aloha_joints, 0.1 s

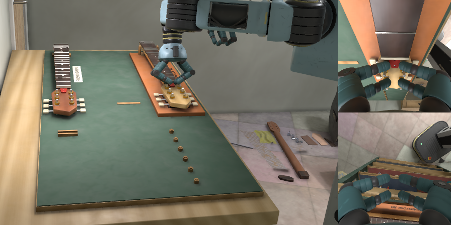R joints 113 55 -123 104 -80 74 82, 474 -265 102, 0 0 -100, -78 63 0, 13, tips 19 -15 109, 19 15 109, -19 14 109, -19 -14 109. L joints 88 18 -103 78 -84 96 -77, 460 105 55, -24 25 -94, -73 -68 1, 13, tips 19 14 109, 19 -15 109, -19 -14 108, -19 14 108. Torso joints 720. Base. Camera -195 1331 574, 44 -81 -40, -86 -50 7
[1.541, 0.306, -1.798, 1.357, -1.465, 1.681, -1.348, 0.12, 0.019, 0.014, 0.109, 0.019, -0.015, 0.109, -0.019, -0.014, 0.108, -0.019, 0.014, 0.108, 1.976, 0.961, -2.145, 1.814, -1.404, 1.289, 1.440, 0.12, 0.019, -0.015, 0.109, 0.019, 0.015, 0.109, -0.019, 0.014, 0.109, -0.019, -0.014, 0.109, 0.720, 0.000, 0.000, 0.000]

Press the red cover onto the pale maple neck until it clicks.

[1.548, 0.308, -1.794, 1.360, -1.461, 1.687, -1.347, 0.04, 0.019, 0.010, 0.109, 0.019, -0.010, 0.109, -0.019, -0.010, 0.108, -0.019, 0.010, 0.108, 1.976, 0.961, -2.145, 1.814, -1.404, 1.289, 1.440, 0.12, 0.019, -0.015, 0.110, 0.019, 0.014, 0.109, -0.019, 0.014, 0.109, -0.019, -0.014, 0.109, 0.720, 0.000, 0.000, 0.000]
